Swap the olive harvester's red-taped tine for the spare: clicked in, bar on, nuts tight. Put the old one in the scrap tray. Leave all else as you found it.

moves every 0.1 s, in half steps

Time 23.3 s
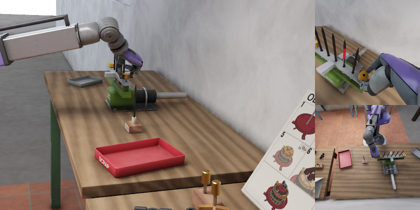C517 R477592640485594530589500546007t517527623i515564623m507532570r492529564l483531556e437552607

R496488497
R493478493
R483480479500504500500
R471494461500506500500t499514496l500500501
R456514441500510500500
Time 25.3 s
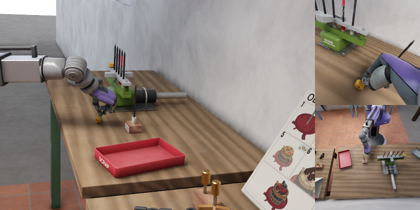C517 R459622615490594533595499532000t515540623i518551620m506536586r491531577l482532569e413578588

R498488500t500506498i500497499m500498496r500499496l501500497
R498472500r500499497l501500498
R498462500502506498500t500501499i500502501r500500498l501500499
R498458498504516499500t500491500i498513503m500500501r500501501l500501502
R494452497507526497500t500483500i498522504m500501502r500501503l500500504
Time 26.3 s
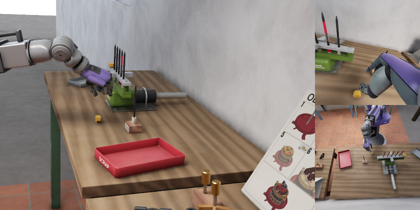C517 R458603615508590542600493495018t515521622i515574623m506536586r492531578l482532570e401566592

R494488501509538495500
R492494501509538495500
R492496501511538496500
R494498499511538496500
R494498501509538495500
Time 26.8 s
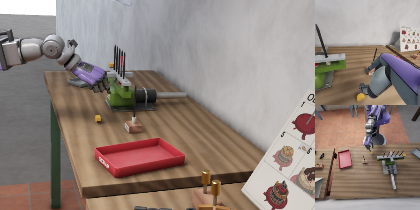C517 R457601615526586545592492462019t515521622i515574623m506536587r492531578l482532570e392567599

R494498501509538495500
R494498501509538495500
R494500501511538496500
R492500501511538496500
R491504503509538495500
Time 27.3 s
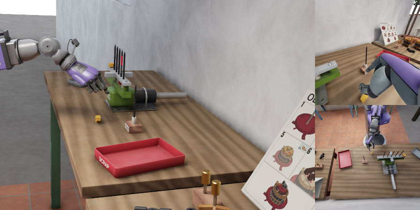C517 R456601615544580540574493433019t515521622i515574623m506536587r492531578l482532570e387569608

R494518501509538495500
R495536503511538496500
R495546503511538496500
R494548501511538496500
R494546501509534495500
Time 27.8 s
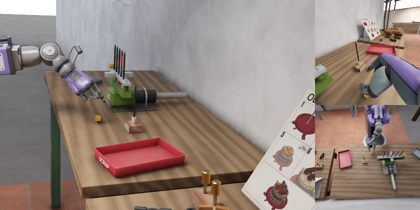C517 R455609615559575529547497412019t515521622i515574623m506536587r492531578l482532570e386578618

R496544501507530497500
R498540502504520499500
R500536500
R500524500
hold
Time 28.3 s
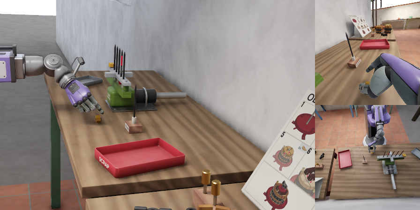C517 R455619616564573523534499406019t515521622i515574623m506536587r492531578l482532570e386586623

hold
R498498498
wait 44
R498502500
R496512501
R493522505502502500500
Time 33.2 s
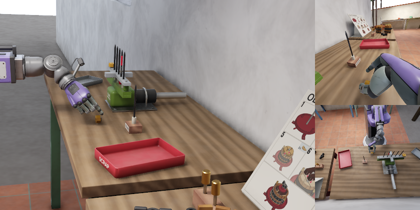C517 R454620616564573523534500406019t515521622i515574623m506536587r492531578l482532570e386587623

R491530505
R491532503
R494530501
R498522502
R500514500
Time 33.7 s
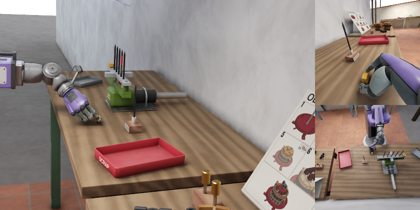C517 R453628617564573523533500406019t515521622i515574623m506536587r492531578l482532570e385592623

hold
hold
hold
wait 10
R498498500t500502500i500493500
Rt500506500i500489499
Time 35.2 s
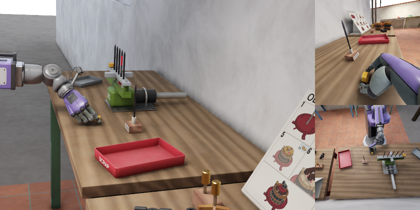C517 R453628617564573523533500406017t515522622i515570623m506536587r492531578l482532570e385593623

hold
R500498500t500505500i501494499
Rt501506498i501495499
Rt501515495i502486497m500499496r500499497l501499498
Rt502523492i503477494m500498496r500499496l502499496
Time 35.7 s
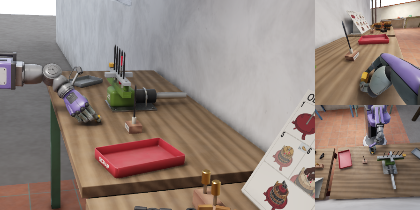C517 R453628617564573523533500406010t515526622i515565623m506536585r492531577l482532569e385593624

Rt502524492i504475493m500498496r500499496
Ri504474492m501498496r500499496l502500496
Rt503525491i504476492m501498496r500499496l501499496
Ri504477493m501499496r500499496l501499496
Rm500499496r500499496l501499496
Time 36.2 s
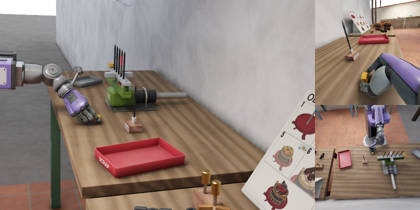C517 R453628617564573523533500406008t515526622i516564622m507533579r492529571l483530562e385593624

Rm500499496r500499496l501500496
R500494500m500499496r500499496
R498488500i503476492m500499496r500499496l500500498
R498478500
R500472500m500500497r500500497l500501498
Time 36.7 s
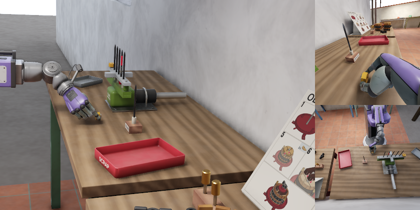C517 R453625617564573523533500406007t515526622i515564622m507532574r492528567l483530558e385591624

R500470500
R500474498
R498482498m500500497r500501498
hold
R500496500
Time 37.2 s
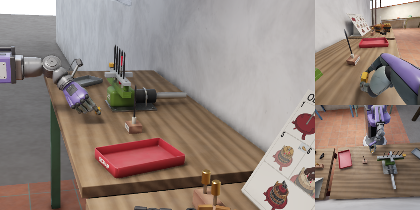C517 R453621617564573523533500406007t515526622i515564622m507532570r492529565l483531556e385587623

hold
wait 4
R500498500496498501500
R502498500491494505500
R502498498483488508500
R504500499476482511500
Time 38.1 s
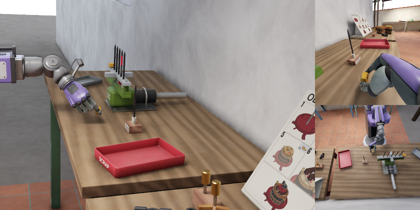C517 R453621617562575521536497407007t515526622i516564622m507532570r492529565l483531556e386587624

R504500501474478514500
R506498501472476514500
R506498501472476514500
R504500501472478514500
R504500501470478514500
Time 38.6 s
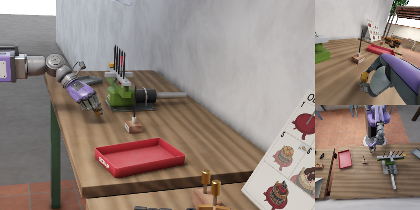C517 R454621617547587511556479420007t515526622i516564622m507532570r492529565l483531556e388586624

R504500503470476514500
R506500503471476516500
R506500503471478516500
R506500501472478514500
R504500503470476514500
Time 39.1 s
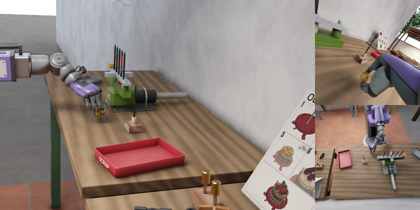C517 R455622617535594495574469441007t515526622i516564622m507532570r492529565l483531556e391585626

R504500503472476514500
R504502503472476514500
R504502503470476514500
R504502503469476516500
R504502503471478516500
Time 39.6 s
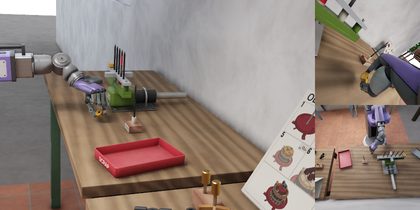C517 R456623617525594476589468467007t515526622i516564622m507532570r492529565l483531556e393585627

R504502503472478514500
R502502502472478514500
R502502502472476514500
R502502502472476514500
R502504502470478514500
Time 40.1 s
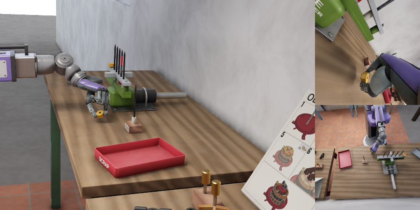C517 R456623617521588457597475494007t515526622i516564622m507532570r492529565l483531556e395585629

R502504502469478516500
R502504502471478516500
R500502502472476514500
R500504502472476514500t504525491r499500498
R500504502472478514500
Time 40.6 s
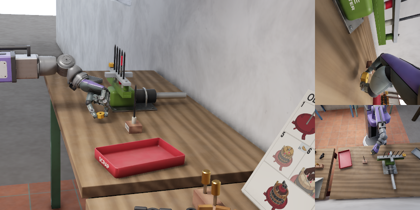C517 R457624617521576439598489519007t515526622i516564622m507532570r492529564l483531556e396587632

R502504502476480513500
R502508500482486509500
R502514498489490506500
R502520498493496503500
R500522498t502519494i503482495r500500499
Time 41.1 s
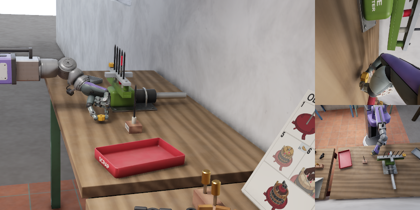C517 R458627617523568430595501531007t516525622i516563622m507532570r492529564l483531556e397590633

R500516500500500500500t501507499i501494499
Rt500499500i500501500r499500500
R500502498r499500500
Rr500500499
Rt501500500i500501500r500500499
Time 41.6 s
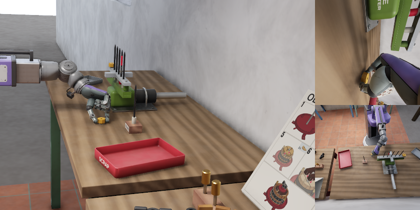C517 R458629617523568430595501531011t516523622i516565623m507532570r491529565l483531556e397592633

Rt501498500i500503500m500500501r500500501l500500501
Rt500495500i499508500m500500503r500500503l500499504
Ri499508500m499502510r500501506l500499507
Rt499499500m500501507l500500506
Rm500501508l500501509
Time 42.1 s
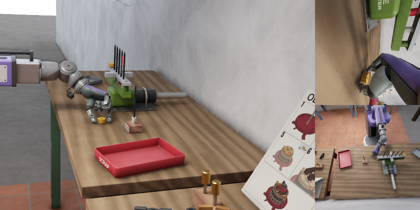C517 R458629617523568430595501531019t516519622i515574623m507533577r492529570l482530562e397592633

Rm500502508r500501503
R498490500r500501503l500501505
R496476501m499503505r500501503l500502504
R487462504r499501503l500501502
R472450512502498500500m500501502r499501503l500501502
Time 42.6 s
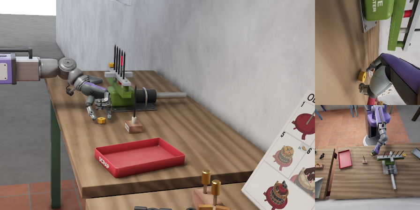C517 R457625618523568430595501531020t516520622i515575623m506536586r492531576l482532569e396588633

R450446523t499504500i500497500l500500502
R426450535504498501500t500504499r500500501
R416452548504496501500t500512497i501489499m500499497r500499498l501500499
R418450560504496503500t500501500i500499500m499500500r501500500l501500501
R434446573504496503500t500504499i501495499m499500500r500500499l501500500
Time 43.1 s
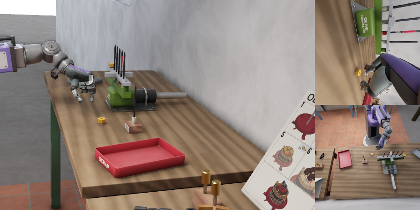C517 R439613628524570433594500534008t515528621i515567622m506536585r491531577l482532569e380577639

R455444586506496503500t500496501i500504500m500501502r500500501l500500501
R474442593508496503500t500497501
R489442599508494503500i499504501
R499444601506494503500
R507444600506494503500
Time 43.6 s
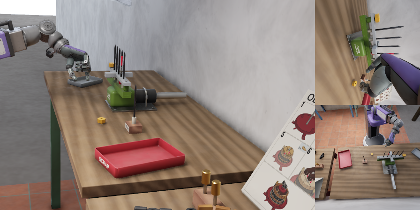C517 R433598652526574438592500539015t515524622i515572623m506537587r491531578l481532570e376564656

R515446599506496503500
R526448599506496501500
R538452595506496501500
R551456591506496501500
R562462588504496501500
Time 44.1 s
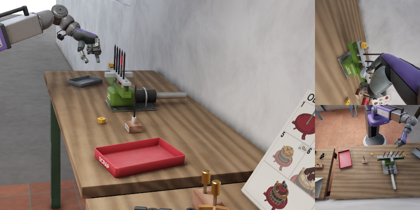C517 R441586678526577442591500542015t515524622i515571623m506537587r491531578l481532570e385552677

R568464583504496501500
R566474575504496501500
R556492561504496501500
R538512540
R521526519
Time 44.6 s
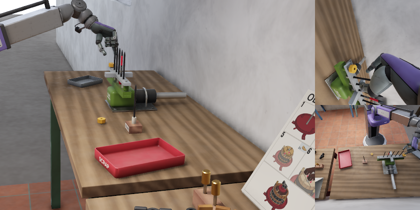C517 R456582696527579444590500544015t515524622i515571623m506537587r491531578l481532570e401547693

R507526505
R502514498
hold
hold
hold
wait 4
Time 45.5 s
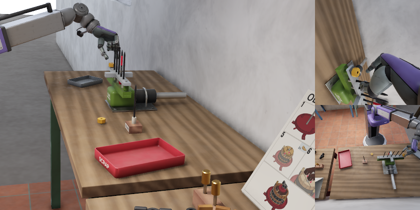C517 R457586697527579445590500544015t515524622i515571623m506537587r491531578l481532570e401550693

R501508494
R504522488
R506534489
R503536490
R494526483
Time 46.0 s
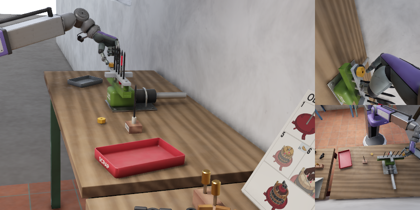C517 R458592695527579445590500544015t515524622i515571623m506537587r491531578l481532570e402556692

R485514478
R488506502
R489504535
R478504549i501497500
R469504546i501494500
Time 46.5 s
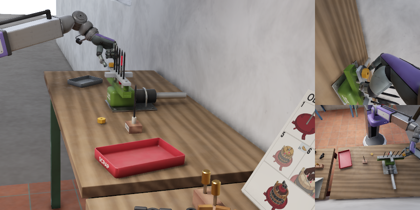C517 R455595699527579445590500544018t515524622i514577623m506537587r491531578l481532570e399558695

R498498538i502492499
R536494528i502492499
R543494496i501498500
R524498463i500502500
R522500447
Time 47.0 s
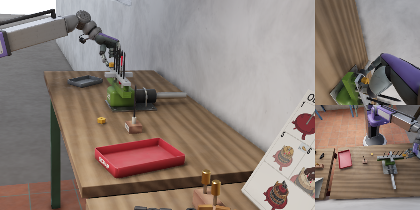C517 R458594702527579445590500544018t518519623i516569623m506537587r491531578l481532570e403557698

R532502448t497505499i499502500
R498498457t498507499
R459494465t499504499
R454494499t500501500
R475498533t501499500
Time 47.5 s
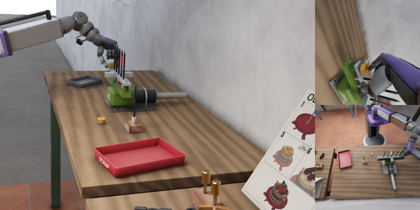C517 R456594694528579445590500544015t514525622i514574623m506537587r491531578l481532570e400558690

R476502549i501497500
R469502546i501493500
R498498538i502492500
R538494528i502490499
R543496498i501497499
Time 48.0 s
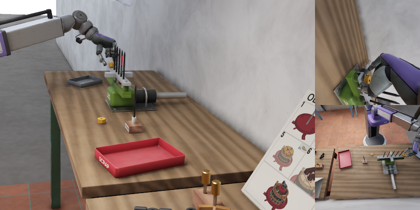C517 R456594705527579445590500544014t515524622i516569623m506537587r491531578l481532570e401557700

R524498463i500501500
R522500447i499503500
R532502448t497504500
R500500458t498506499i499501500
R459494465t499504500
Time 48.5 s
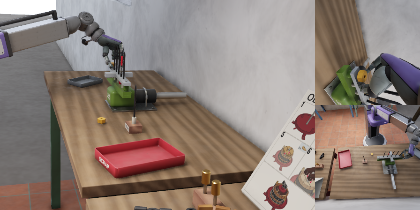C517 R462595695527579445590500544015t515523622i515571623m506537587r491531578l481532570e405558692

R454492499t500501500
R475498533
R477502547i501497500
R469502544i501494500
R500498538i501493500
